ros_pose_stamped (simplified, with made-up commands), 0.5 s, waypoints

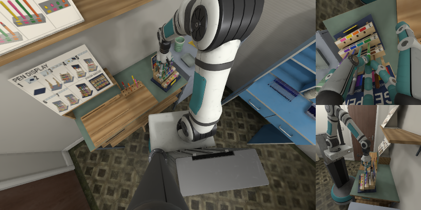R 547 78 1071, 4 -1 -100, 63 78 1, 6, tips 0 -10 147, 90 -29 145, 7 9 147, -7 9 147, -89 -29 145. Base. Camera -2 181 1706, 36 -4 -93, -11 -99 0
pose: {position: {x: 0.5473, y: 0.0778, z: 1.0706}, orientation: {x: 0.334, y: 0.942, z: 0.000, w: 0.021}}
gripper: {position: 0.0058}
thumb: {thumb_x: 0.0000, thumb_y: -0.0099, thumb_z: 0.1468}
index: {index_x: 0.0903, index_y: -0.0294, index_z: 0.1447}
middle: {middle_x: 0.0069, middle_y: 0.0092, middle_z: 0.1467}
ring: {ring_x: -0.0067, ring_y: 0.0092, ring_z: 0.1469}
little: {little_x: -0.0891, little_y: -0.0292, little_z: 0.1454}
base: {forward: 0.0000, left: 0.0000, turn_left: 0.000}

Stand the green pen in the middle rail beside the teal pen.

pose: {position: {x: 0.5472, y: 0.0775, z: 1.0702}, orientation: {x: 0.334, y: 0.942, z: 0.000, w: 0.021}}
gripper: {position: 0.0110}
thumb: {thumb_x: 0.0000, thumb_y: -0.0133, thumb_z: 0.1473}
index: {index_x: 0.0900, index_y: -0.0294, index_z: 0.1448}
middle: {middle_x: 0.0091, middle_y: 0.0121, middle_z: 0.1470}
ring: {ring_x: -0.0091, ring_y: 0.0123, ring_z: 0.1473}
little: {little_x: -0.0890, little_y: -0.0292, little_z: 0.1454}
base: {forward: 0.0000, left: -0.0003, turn_left: 0.000}
